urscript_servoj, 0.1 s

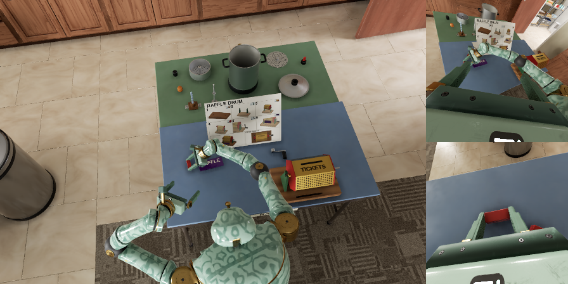R joints 95 14 -89 46 -76 61 -78, 716 -17 25, 16 69 -71, 98 -22 1, 49. L joints 113 42 -32 127 -116 103 14, 421 90 443, 50 -72 -48, -77 -63 14, 110. Torso joints 173. Base. Camera -117 164 1758, 45 -18 -87, -44 -90 -4
servoj([1.6534, 0.2402, -1.5460, 0.8001, -1.3183, 1.0679, -1.3542]) # right
rq_move(141) # right
servoj([1.9667, 0.7257, -0.5534, 2.2225, -2.0168, 1.8052, 0.2492]) # left
rq_move(0) # left
set_torso([0.173])
set_base([0.000, 0.000, 0.0000])

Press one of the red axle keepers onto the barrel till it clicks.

servoj([1.7157, 0.2965, -1.5542, 0.9024, -1.3327, 1.0872, -1.2791]) # right
rq_move(164) # right
